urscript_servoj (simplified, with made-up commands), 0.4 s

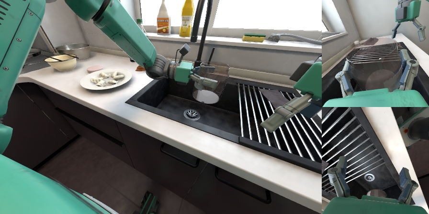R joints 139 33 63 114 -52 -79 25, 399 -169 916, 0 0 -100, -67 74 0, 116. L joints 137 9 19 103 89 -64 34, 527 8 944, 11 -99 -3, -99 -11 0, 106. Torso joints 95. Base. Head 24 40. Camera 120 34 1108, 70 31 -65, 41 -91 0
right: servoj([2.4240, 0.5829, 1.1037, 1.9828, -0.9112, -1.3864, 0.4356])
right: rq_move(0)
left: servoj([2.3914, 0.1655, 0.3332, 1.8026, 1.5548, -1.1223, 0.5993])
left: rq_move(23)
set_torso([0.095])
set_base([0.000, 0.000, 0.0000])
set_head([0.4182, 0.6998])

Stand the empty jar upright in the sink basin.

right: servoj([2.4247, 0.5836, 1.1045, 1.9836, -0.9100, -1.3865, 0.4358])
left: servoj([2.1818, 0.0808, 0.3796, 1.6022, 1.5046, -1.1440, 0.6029])
left: rq_move(42)
set_base([0.000, 0.000, -0.0003])
